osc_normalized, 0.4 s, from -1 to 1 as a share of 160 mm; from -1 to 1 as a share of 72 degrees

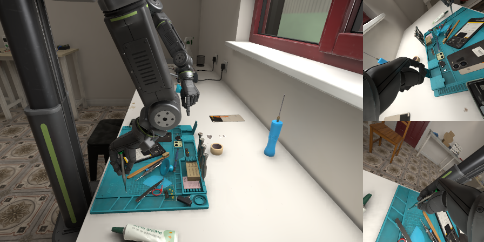R 164 -444 837, -5 -3 -100, -86 51 3, 1, tips 11 33 104, 21 47 106, 5 44 105, -8 34 52, -18 34 47. L 421 -119 842, -6 0 -100, -13 99 1, 0, tips 28 -65 79, 24 -89 104, 5 -33 54, -8 -32 49, -18 -31 46. Base. Camera 189 -866 1180, 25 86 -45, 96 -26 2

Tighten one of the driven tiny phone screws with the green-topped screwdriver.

[0.068, 0.099, 0.164, 0.001, -0.002, 0.138, 1.00, 0.000, 0.000, 0.000, 0.000, 0.000, 0.000, 0.000, 0.000, 0.000, 0.000, 0.000, 0.000, 0.000, 0.000, 0.000, 0.000, 0.000, 0.000, 0.000, 0.000, 0.000, 1.00, 0.000, 0.000, 0.000, 0.000, 0.000, 0.000, 0.000, 0.000, 0.000, 0.000, 0.000, 0.000, 0.000, 0.000, 0.000, 0.000, 0.000, 0.000]
